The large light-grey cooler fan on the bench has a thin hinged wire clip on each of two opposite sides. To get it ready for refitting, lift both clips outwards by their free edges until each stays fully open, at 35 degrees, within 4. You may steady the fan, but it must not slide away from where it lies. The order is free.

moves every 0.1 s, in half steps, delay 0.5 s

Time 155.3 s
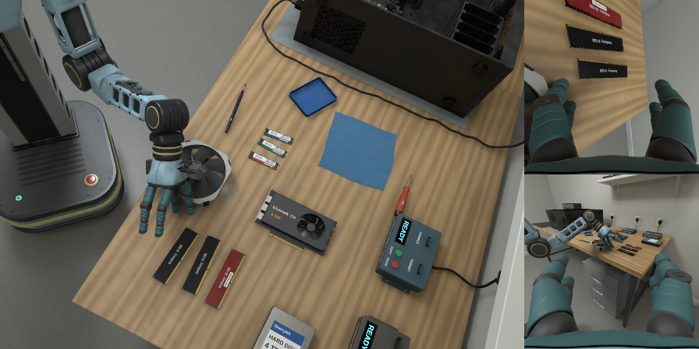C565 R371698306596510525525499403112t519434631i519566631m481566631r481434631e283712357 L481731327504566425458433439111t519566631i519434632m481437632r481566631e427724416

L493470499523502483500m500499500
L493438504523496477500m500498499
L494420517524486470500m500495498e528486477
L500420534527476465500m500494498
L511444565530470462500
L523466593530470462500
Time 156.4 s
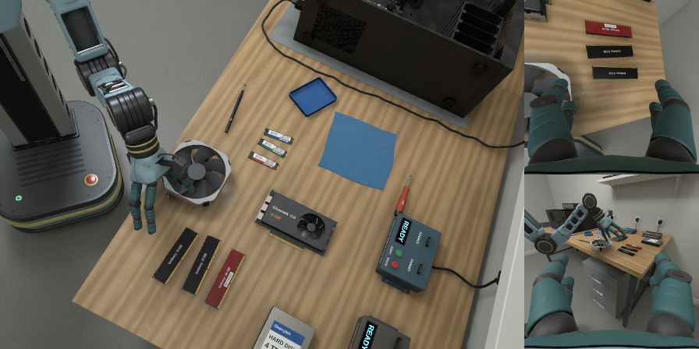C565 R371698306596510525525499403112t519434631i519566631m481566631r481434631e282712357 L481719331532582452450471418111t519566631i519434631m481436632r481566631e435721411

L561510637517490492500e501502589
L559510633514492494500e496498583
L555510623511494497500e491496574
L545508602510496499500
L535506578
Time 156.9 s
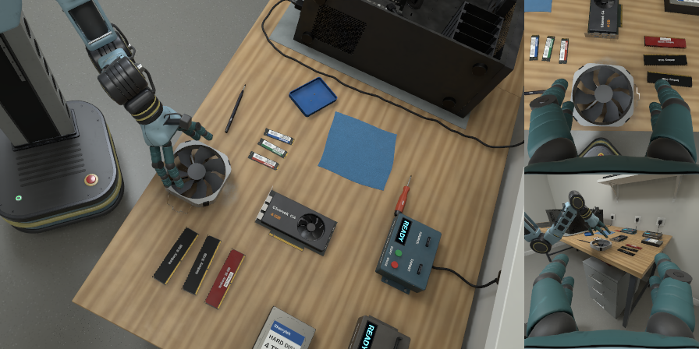C565 R371698306596510525525499403112t519434631i519566631m481566631r481434631e282712357 L491718359555580474461497408111t519566631i519434631m481434632r481566631e439724427

L523504548506498500500
hold
hold
hold
hold
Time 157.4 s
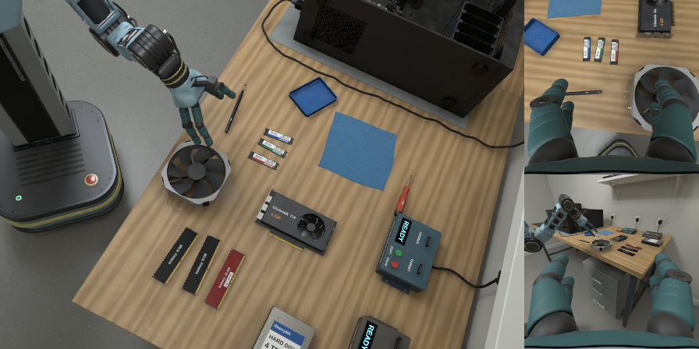C565 R371698306596510525525499403112t519434631i519566631m481566631r481434631e282712357 L503720387559580484466507406111t519566631i519434631m481434632r481566631e437724445

hold
hold
L499500501
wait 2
L513524501507496510500
L527550501516490518500
L531572494521486527500
L524578490521486527500e535492462
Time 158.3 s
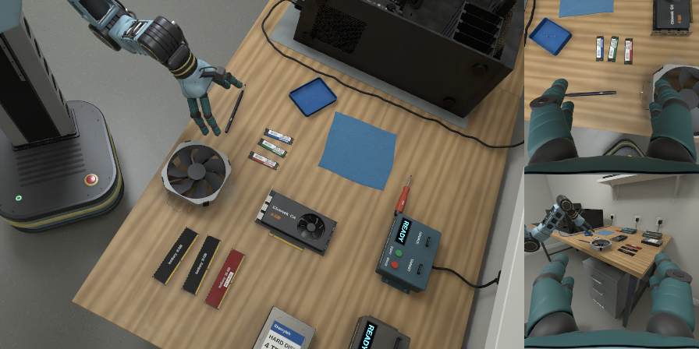C565 R371698306596510525525499403112t519434631i519566631m481566631r481434631e282712357 L506721393559580487466509406111t519566631i519434631m481434632r481566631e437724448

L513568487517488523500e527494470
L504554490511494517500
L499534493
L497520497
L499504499506500497500
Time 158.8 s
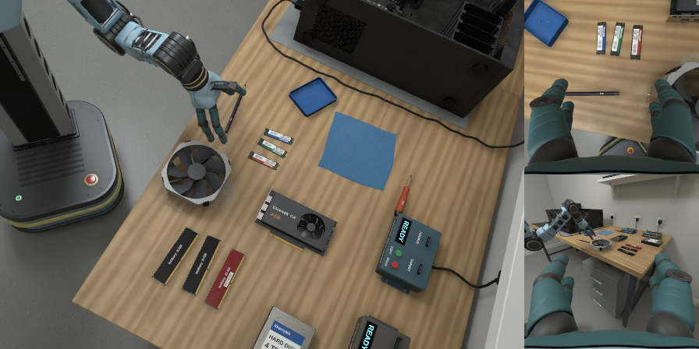C565 R371698306596511525525499403112t519434631i519566631m481566631r481434631e282712357 L510730392550587497471514405111t519566631i519434631m481434632r481566631e440723444

L499496499516502493500
L500488497527504487500
L500484497535506484500
L500482497541506482500
L500484497541506482500r500497502
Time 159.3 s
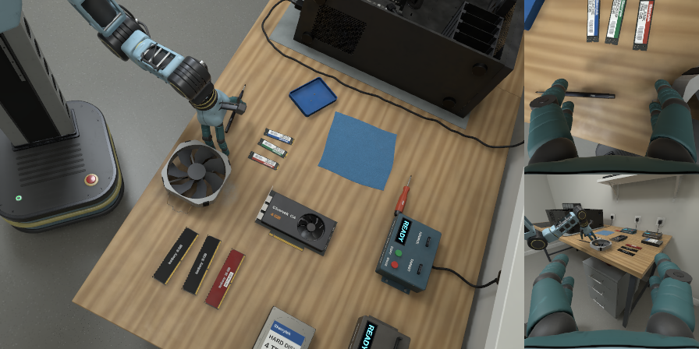C565 R371698306596510525525499403112t519434631i519566631m481566631r481434631e282712357 L511739391541591505473518405111t519566631i519434631m481434632r481566631e444723440

L500486497541504482500r500494503e517492477
L499488499541502482500r500492504e492506460
L497492497538500482500r500489505e476512453
L497494497537500483500r500488505e473512459
L499498499533502484500r500487505e482506470
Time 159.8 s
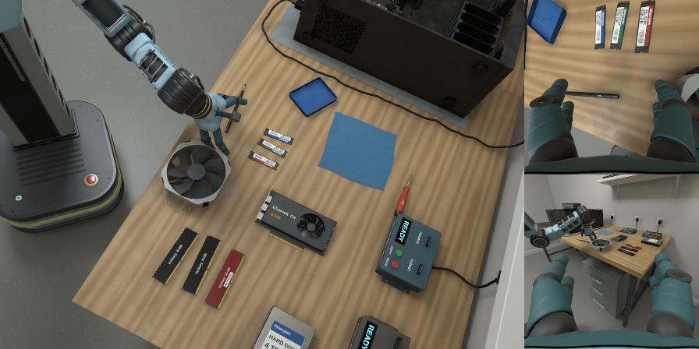C565 R371698306596510525525499403112t519434631i519566631m481566631r481434631e283712357 L511736390550584522473539412111t519566631i519434631m481434632r481571629e448721438

L500502500530502487500r500483506
Lr500480506e493502490
L503504503513500493500r500487503
L501502504r500493501
Lr500494501
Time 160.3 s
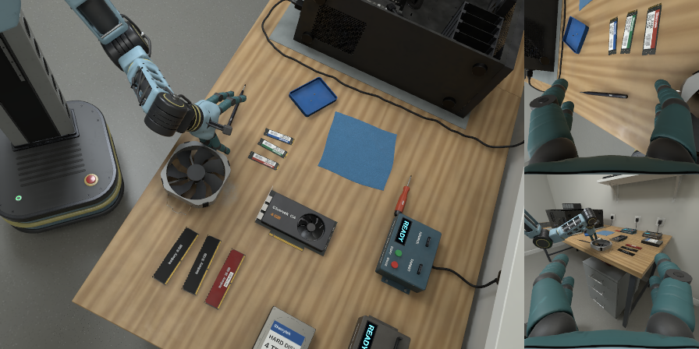C565 R371698306596510525525499403112t519434631i519566631m481566631r481434631e282712357 L511731389559570541478562425111t519566631i519434631m481434632r481575628e447721431

Lr500495502
L500504503501500499500r500495502
L501508507487498504500r500496502e476510493
L501510513473496510500r500497501e455516483
L501508513466494511500r500499500e443518474
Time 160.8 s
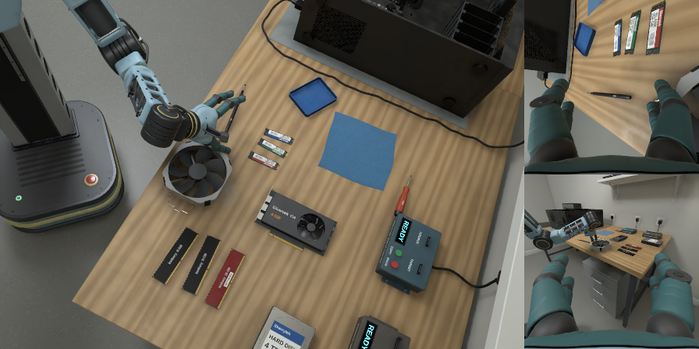C565 R371698306596510525525499403112t519434631i519566631m481566631r481434631e282712357 L511731389562563547481570431111t519566631i519434631m481434632r481563632e445722428

L500498511469494511500r500502500e449512469
L497472508470498507500r500504499e456506462
L494446506470502504500r500506498e469500463
L487430499466512500500
L479428487460520497500
L463436469456526496500r500502499
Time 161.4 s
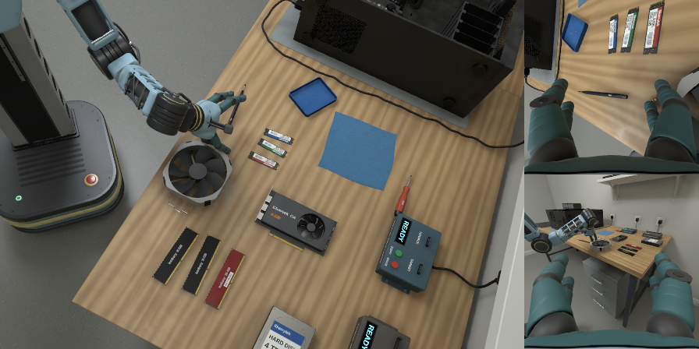C565 R371698306596510525525499403112t519434631i519566631m481566631r481434631e282712357 L511733390557573538479557421111t519566631i519434631m481434632r481559633e439724426

L448444453455526497500
L429454435458522497500
L415462424462518499500
L411472422467512501500e445500482
L415482426475508503500
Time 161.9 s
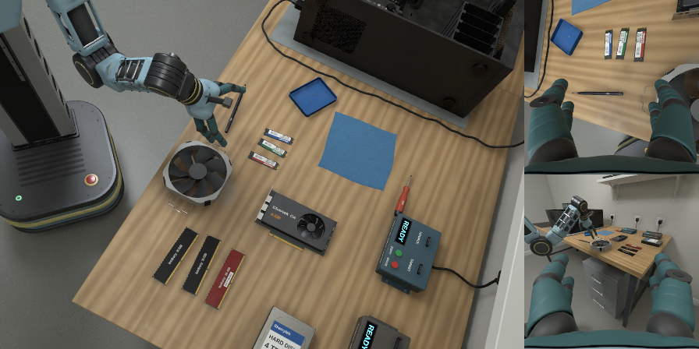C565 R371698306596510525525499403112t519434631i519566631m481566631r481434631e282712357 L508721388557581513471534411111t519566631i519434631m481434632r481565631e432724419

L429490438482506504500
L444494452487504504500
L466498472
hold
hold
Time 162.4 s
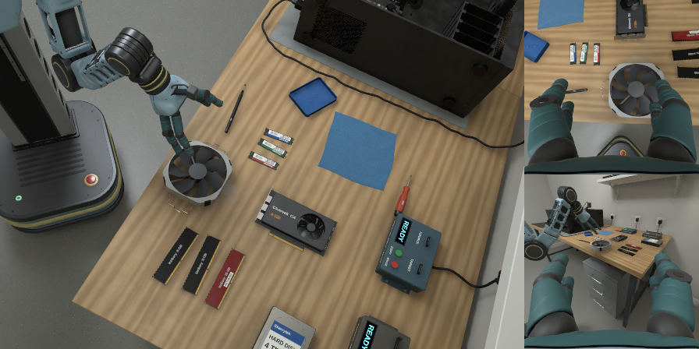C565 R371698306596510525525499403112t519434631i519566631m481566631r481434631e282712357 L492712372557579480458508409111t519566631i519434631m481434632r481566631e421725415

hold
hold
hold
hold
hold
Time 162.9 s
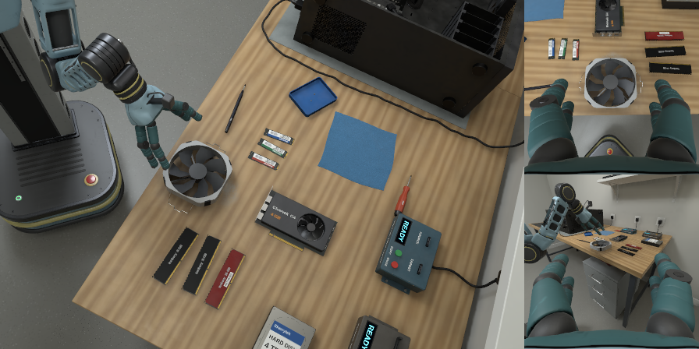C565 R371698306596510525525499403112t519434631i519566631m481566631r481434631e282712357 L483711364556579473456500410111t519566631i519434631m481434632r481566631e414724413

hold
hold
hold
hold
hold
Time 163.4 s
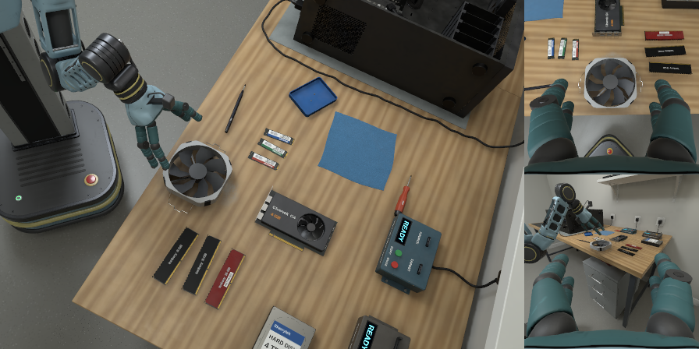C565 R371698306596510525525499403112t519434631i519566631m481566631r481434631e282712357 L483711364555579473456500410111t519566631i519434631m481434632r481566631e414724413

hold
hold
hold
hold
hold
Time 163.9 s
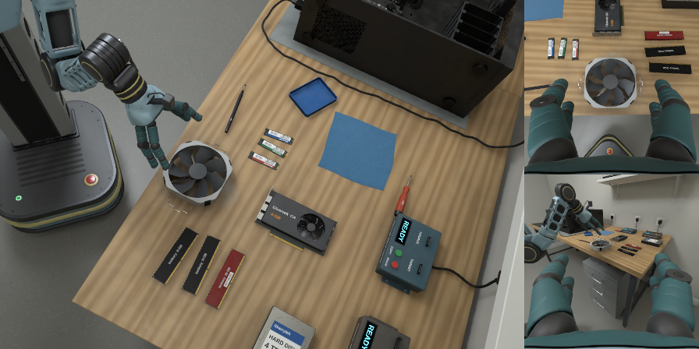C565 R371698306596510525525499403112t519434631i519566631m481566631r481434631e282712357 L483711364555579473456500410111t519566631i519434631m481434632r481566631e414724413

done
